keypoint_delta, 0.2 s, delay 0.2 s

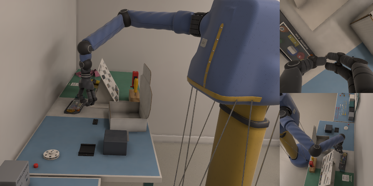R -290 605 1484, 4 100 -2, 79 -4 -61, 0, tips 0 -11 158, 15 11 160, -15 7 158. Camera 666, 3 32 95, 100 -8 0

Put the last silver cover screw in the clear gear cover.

R455490585499500501499500502t500501499i500497499m500500500
